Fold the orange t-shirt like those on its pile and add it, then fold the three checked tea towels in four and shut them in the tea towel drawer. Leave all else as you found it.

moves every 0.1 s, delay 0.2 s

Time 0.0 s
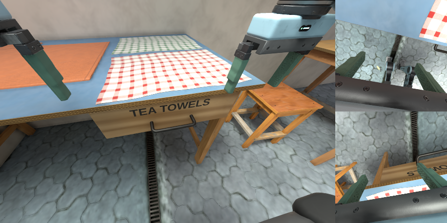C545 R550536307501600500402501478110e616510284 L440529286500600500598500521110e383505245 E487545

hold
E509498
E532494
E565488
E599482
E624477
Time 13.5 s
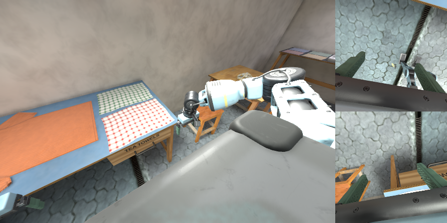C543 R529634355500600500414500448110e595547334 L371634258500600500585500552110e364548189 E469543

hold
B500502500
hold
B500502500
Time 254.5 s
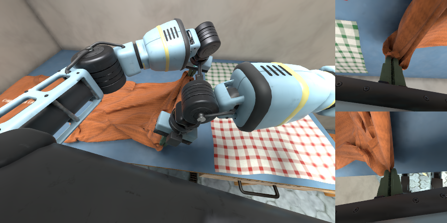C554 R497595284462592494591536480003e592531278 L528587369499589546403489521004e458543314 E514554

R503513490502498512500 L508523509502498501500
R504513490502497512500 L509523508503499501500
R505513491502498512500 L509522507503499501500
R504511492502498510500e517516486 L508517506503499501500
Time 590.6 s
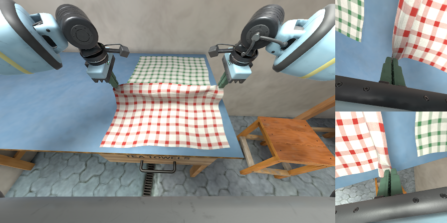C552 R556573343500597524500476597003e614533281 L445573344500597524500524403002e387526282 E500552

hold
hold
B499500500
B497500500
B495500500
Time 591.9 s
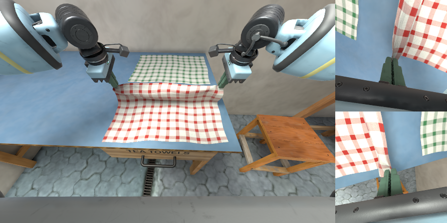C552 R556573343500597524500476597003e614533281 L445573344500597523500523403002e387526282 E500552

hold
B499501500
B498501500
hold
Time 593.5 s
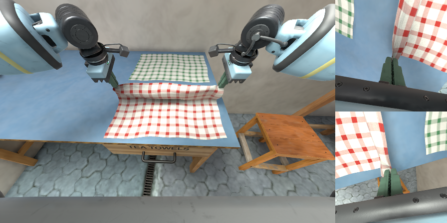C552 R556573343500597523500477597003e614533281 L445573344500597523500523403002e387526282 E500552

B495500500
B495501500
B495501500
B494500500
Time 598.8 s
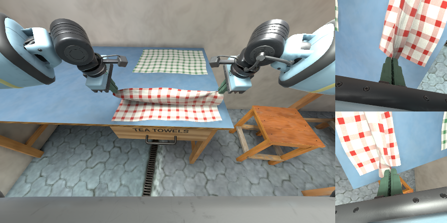C552 R555577337500593537500463593003e619535276 L445577339500593537500537407002e380529277 E500552

R499520484512500500500 L499519485512500500500
R499520485512500500500 L499520485512500501500
R499520485512500500500 L499520486512500501500
R500521486511500500500 L499521486511500500500e493514492
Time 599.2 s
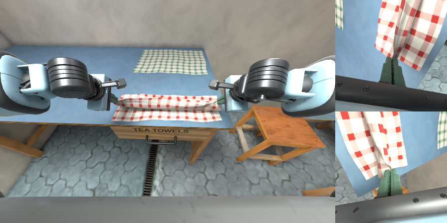C552 R555585330500584554500446584003e625541271 L444585332500584554500554416002e374534271 E500552

R500521488510500500500 L499520488510500500500e493513493
R500517491508500500500 L499517491508500500500
R500512494505500500500 L499512495505500500500
R501509497 L500506498503500500500
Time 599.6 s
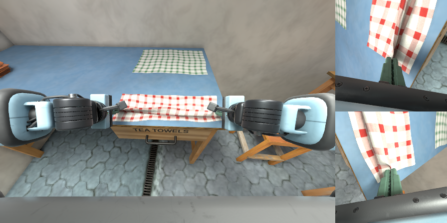C552 R554594324500574567500433574003e628548267 L444594326500574567500567426002e371541268 E500552

hold
R500500500
hold
hold
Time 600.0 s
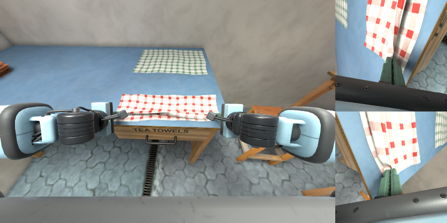C552 R554597322500571570500430571003e628550266 L444597324501571571500571429002e371544267 E500552

hold
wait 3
R500493500499500499500 L499499500498500500500
R500485501496500499500e499487504 L499497501497500501500
R500479502494501500500e498483505 L499495503496500501500
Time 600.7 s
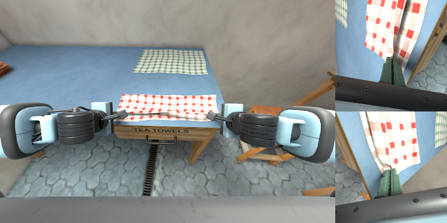C552 R554597322500571570500430571003e628550266 L444597324501571570500570429002e371544267 E500552

R501475504492501500500e498481505 L500493504494500500500
R501475506492500500500 L500490507492500500500
R501476509492500499500 L501488509492500501500
R501479514492500500500 L502484514491500500500
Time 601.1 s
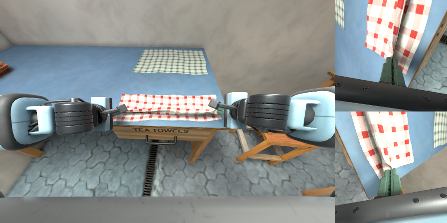C552 R554587323500578563500437578003e628544268 L444594326500576565500565424002e371541268 E500552

R501480519491500500500 L501482518490499500500
R501481522491500500500 L501480522490499500500
R501482523492500500500 L501481523490500501500
R502483523492500500500 L501481523491500501500e514484513
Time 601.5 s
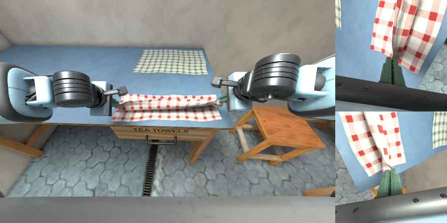C552 R555578330500585553500447585002e625538271 L445587332500584554500554416002e374536271 E500552

R502483522492500500500 L502481522491500500500
R502483522492500500500 L502480521491500500500
R502483522491500499500 L501480521491500500500
R502485523491500499500 L500481522491499501500
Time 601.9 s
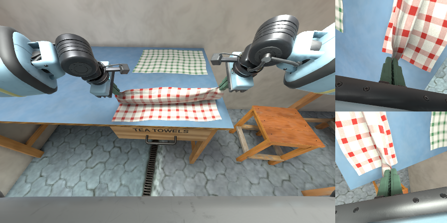C552 R555571339500591542500458591002e620534276 L445580342500591541499541409002e380530277 E500552

R502488524491501500500 L501485521491499501500
R502493524491501500500 L501489520491500500500
R502497525492500500500 L501493520492500500500
R502500526493500500500 L501496520492500500500
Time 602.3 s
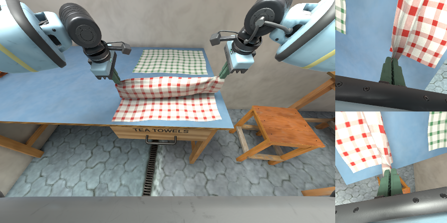C552 R556565349500596528501472596002e612530282 L446572351500596528500528404002e389526283 E500552

R502502526493500500500 L501498519492500501500
R502503522494500499500 L501499514494500501500
R501502515496500499500 L501500509496500500500
R501501507
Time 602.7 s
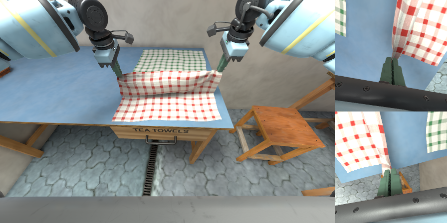C552 R557565360500599517500483599002e601529289 L447570359500599516499516401002e399525289 E500552

L500500501
hold
hold
hold
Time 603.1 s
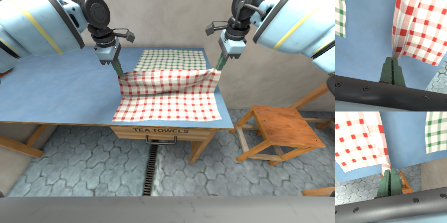C552 R557566363501599514500486599002e596528292 L447570361500599514499514401002e403526291 E500552

L499500500
L499500501
L498500501
hold
hold
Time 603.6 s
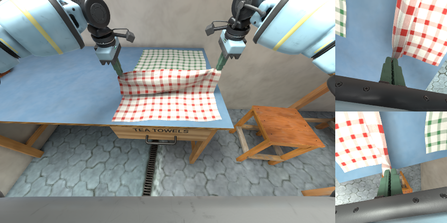C552 R557566363501599515500485599002e596528291 L447570361500599514499514401002e403526291 E500552

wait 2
R501494497501500500500 L500495497502499500500
R500490493504500500500 L501490494504499500500e492491495
R500490488507500500500e519496490 L500490490507500501500
R500496485508500501500e524499488 L499495486509500501500
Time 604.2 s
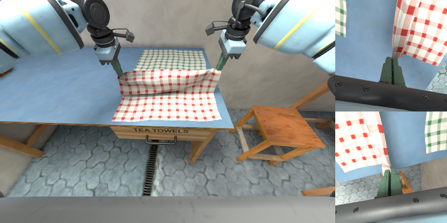C552 R557565363501599515500485599002e596528291 L447570361500599515500515401002e402525291 E500552

R500503482508500501500e526502487 L499502484509500500500
R499511481508500500500 L499508483509500500500
R499514481508500500500 L499511483508500500500
R499513482508500500500 L499511483508500500500
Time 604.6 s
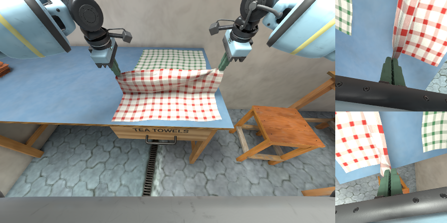C552 R557563357500596526500474596002e606528286 L447567355500596527500527404002e394523286 E500552

R499513482507500500500 L499512484507500500500
R499514482507500500500 L498513485506500500500
R499515483507500500500 L498513486506500500500
R499515484506500500500 L499513486507500500500
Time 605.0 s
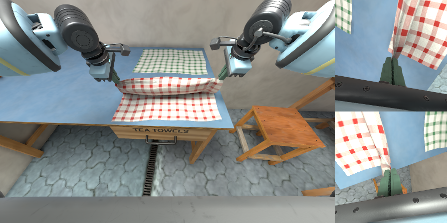C552 R556569349500593538500462593002e615531280 L446572348499592538500538408002e386526281 E500552

R499516484506501500500 L499514486507500500500
R499516484507501500500 L499514485506500500500
R499516484507500500500 L499514485507500500500
R500515484507500500500 L499514486507500500500
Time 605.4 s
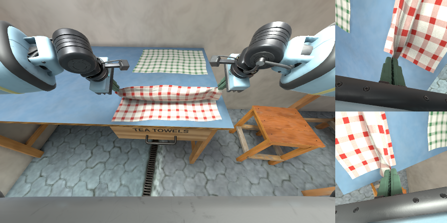C552 R556575341500588547501453588002e620535276 L446578342499588547500547412002e380529277 E500552

R499515484507500500500 L498514486507500500500
R499516485507500499500 L498514487507500500500
R499516485506500499500 L499514487507500500500e493507493
R499516485507500500500 L500515487507500500500
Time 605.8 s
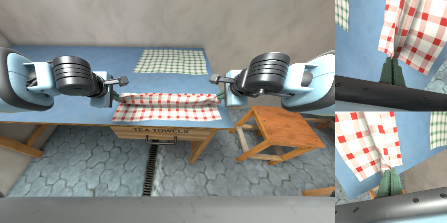C552 R555582334500583556501444583002e624539272 L445584336500583556500556417002e376533273 E500552

R499517485507500500500 L499515487507500500500
R500518485507500500500 L499516487507500500500
R499518486506500500500 L499515488507500500500
R499517486505500500500 L499514488506500500500
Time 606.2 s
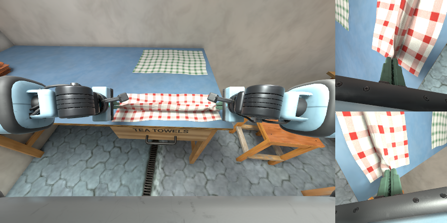C552 R555590328500576565500435576002e627545269 L445591330500576565500565424002e373538270 E500552

R499513488503500500500 L499511490
R500509491e500503499 L499508493
L499505496
hold
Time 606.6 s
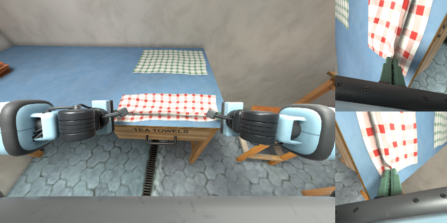C552 R554596322500571570500430571002e628550266 L444596325500571571500571429002e371543268 E500552

hold
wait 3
L501500500
hold
hold
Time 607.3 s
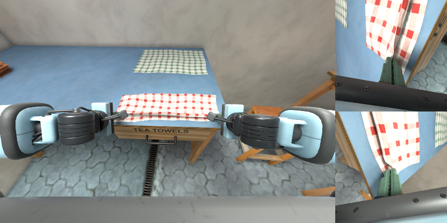C552 R554597321500571570500430571003e628549266 L444597324500571571500571429002e371543268 E500552

hold
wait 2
R500499502500500500516 L500498503500500501516
R500497504499500500517 L500496504500500501517
R500496501497500500500 L500496500497500500500e500492501
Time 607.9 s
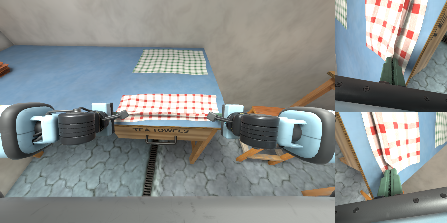C552 R554597321500571570500430571003e628549266 L444597324500571571500571429002e371543268 E500552

R500497494493500500503 L500497494493500500505
R500497489489500500500 L500497489489500500500
R500495486486500500504 L500496486486501500504
R499494484485500500500 L499494484485500500500
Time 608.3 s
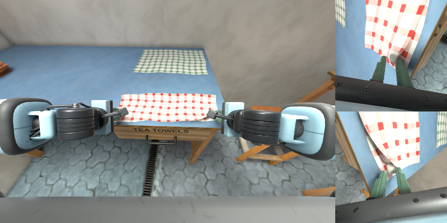C552 R554596321500575567500433575023e628548266 L444596324499574567500567426023e372540269 E500552

R499492483485500500503 L500492484485500500500
R500490487486500500500 L500491487485500500500
R500488492487500500500 L500488492486500500505
R500485496488500500500e496486505 L500485496488500500500
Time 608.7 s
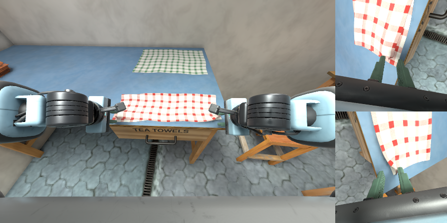C552 R554593314500587549501451587030e628543267 L444593317500587550499550413027e372536268 E500552

R500482498489500500504 L500482498489500500500
R500479499489500500500 L500479499490500500500
R499478500490500500500 L500478500490499500500
R500481501492500500500 L500481501492500500500e506488504
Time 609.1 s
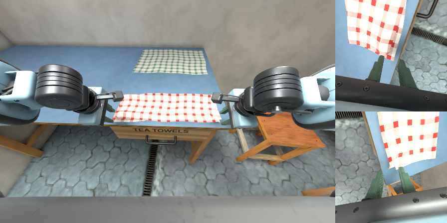C552 R554587312500594533501467594034e626538269 L444587315500594533499533406032e373532270 E500552

R500486501495500500500 L500487501494500500503e505489503
R500493500497500500500 L500493500
hold
hold
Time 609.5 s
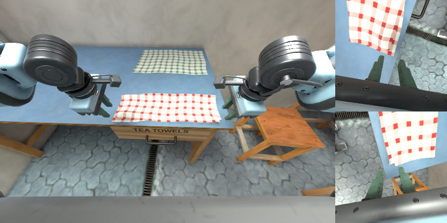C552 R554579312500598522501478598034e624534271 L444579315500598521499521402035e375527271 E500552

hold
L500500500
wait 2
B502502500
B506506499
B512513497
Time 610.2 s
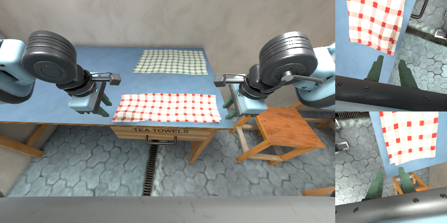C552 R554579312500598521501479598034e624534272 L444579315500598521499521402035e375527271 E500552

B519520495
B524526495
B528530494
B531533493
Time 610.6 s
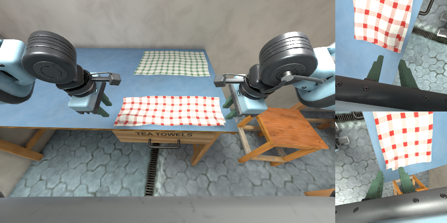C551 R554579312500598521501479598034e625534271 L444579315500598521500521402035e376527270 E500552

B533534493
R500500501 B532534493
B530532493
B527529494
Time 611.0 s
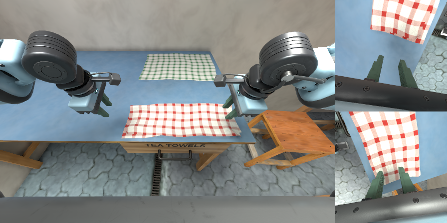C552 R554579312500598521501479598034e626534270 L444579315500598521499521402035e377527269 E500552

B523524495
B518518496
B512512497
hold
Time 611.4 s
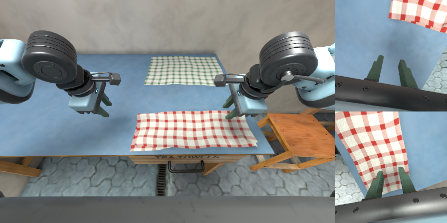C552 R554579312500598520501480598034e625534271 L445579315500598521499521402035e376526270 E500552

hold
hold
hold
hold
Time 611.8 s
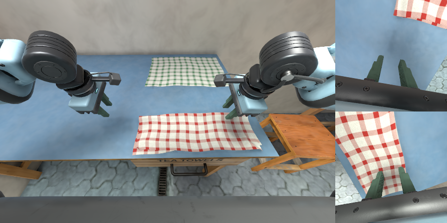C552 R554579312500598521501479598034e624534272 L444579315500598521499521402035e375527271 E500552

hold
R500495500e499505501 L500495500e500507501
R500488500e498507502 L501487500e500511502
R500481500e497504502 L500480500e502509502
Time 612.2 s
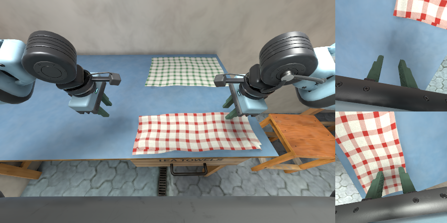C552 R554579312500598521501479598034e624534272 L444579315500598521499521402035e375527271 E500552

R500475500501500500500e496498501 L500475500501500500500e503505502
R500473500e496493501 L500473500e503499501
R500479499e496492500 L500479500e503496501
R500481500e496490500 L500482500e503494500
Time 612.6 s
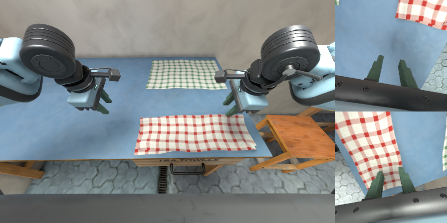C552 R554576314500598522501478598034e623543274 L444576317500598522499522402035e376537274 E500552

R500480501e497488499 L500481500e504492500
R500481500e496489499 L500481500e504493500
R500483499e496491498 L501483500e505495500
R500488500499500500500e496492497 L501488500499500500500e505497498
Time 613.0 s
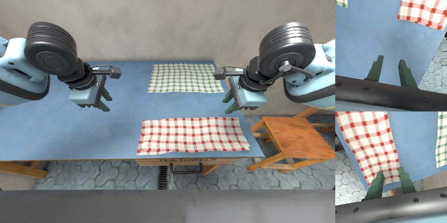C552 R554576317500598522501478598034e621547277 L444576319500598522499522402035e377544277 E500552

R500496500e497499498 L500496500e504505499
R500502500e498504500 L500502500e503508500
hold
hold
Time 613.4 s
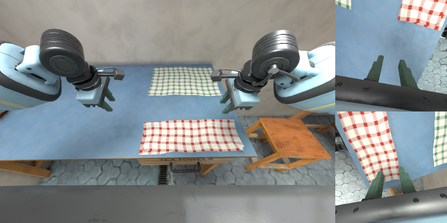C551 R554580319500598521501479598034e620552278 L445581322500598521499521402035e379550279 E500552

hold
R498500501499503500500 L500500498500496499500
R495502502498507500500e496495505 L499502495500492498500e496495497
R492504503498512500500e494490507 L499504493500489498500e494492496
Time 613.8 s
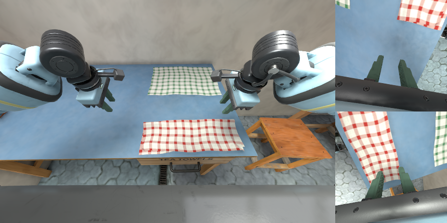C552 R554580319500598521501479598034e620553279 L445580322500598521500521402035e379551279 E500552

R490504503498514500500e492488509 L500504491500487497500e496495496
R488505504497515501500e488489511 L501505490499485497500
R486506504497516501500e488489511 L501506490499484497500
R484506504497515501500e486488512 L501506490500485497500
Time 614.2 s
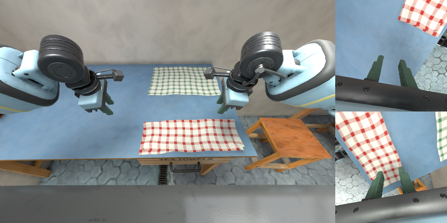C552 R551582320503598517519482597034e617550282 L445582319500598521518521404035e378550278 E500552

R483506503498515500500e485489512 L501506490500485497500
R482507503497515500500e482495513 L502507490499485497500
R481506503497515501503 L503507491499485497500
R480507503497515501500 L503507492500485497500
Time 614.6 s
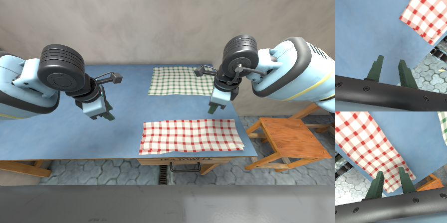C552 R544585322506599512540486590034e611545287 L445585314499598520540519410035e377552277 E500552

R478507502498515500500e480497512 L503506492500485497500
R477508502497515500500e479492512 L503507491500485497500
R476507502497515501500e479495511 L504508491500485497500
R476508502497516501500 L504508491500485497500
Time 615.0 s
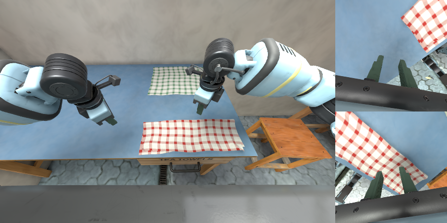C552 R535588323507600507560490579037e602545292 L446588311499598519560516422035e377553276 E500552

R476508501498516500500 L504508491499485497500
R475508501498515500500 L505508492499485497500
R473508501497515501500 L506508492500485497503
R469508501497515501500 L509508491500485497500
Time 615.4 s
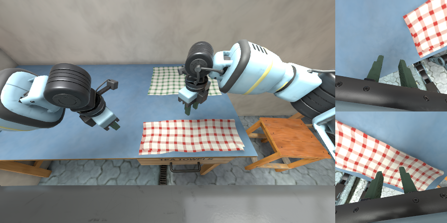C552 R524591324508600501577493563037e593544297 L448591307499598519577513438035e377556276 E500552

R466508501497515501500 L512508490500485496500e506504504
R462508501497515500500 L515507490500485496500e507499507
R459508501498515500500 L518507490500485497500e511497511
R458508501498515501500 L520508489499485497500e514501513
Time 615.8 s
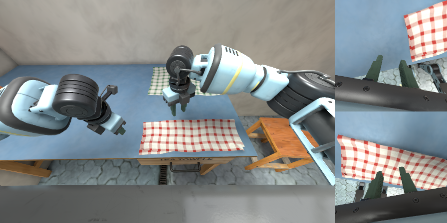C552 R511595325506600495589497545037e581547300 L452595303500598519590509457038e379559277 E500552

R458508501498515501500 L521509490499485497500e516501514
R458510501497515501500 L521510491500484497500e516500514
R459511501497515501500 L520511492500484497500e517503512
R463514500497515500500 L518514494499485497500
